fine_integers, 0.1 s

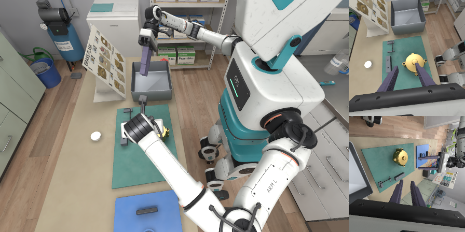R 510 -151 1151, 19 73 -65, 16 63 76, 26. L 497 90 1059, 6 -54 -84, -99 -11 0, 60. Base. Camera 419 445 1615, -6 -60 -80, -100 5 4
50976,-15059,115056,3456,27417,12511,2559,49672,9038,105861,20068,-18025,5903,5979,0,0,0

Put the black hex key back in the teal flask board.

done
